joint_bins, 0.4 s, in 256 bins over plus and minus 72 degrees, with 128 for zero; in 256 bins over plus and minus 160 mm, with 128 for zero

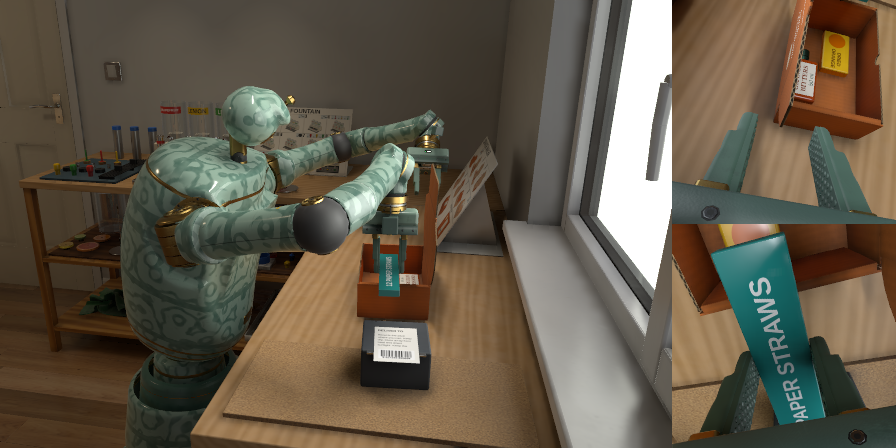R joints 124 26 -87 102 149 -130 29, 513 -109 136, 2 -13 -99, 100 7 1, 39. L joints 118 61 -82 85 165 -99 -27, 577 261 204, 5 -73 -68, -100 -8 1, 40. Torso joints 149. Base. Camera 591 -1223 610, -16 93 -32, 99 17 1

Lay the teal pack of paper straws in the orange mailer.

124 96 129 104 122 131 134 86 128 128 128 128 128 128 128 94 128 128 128 128
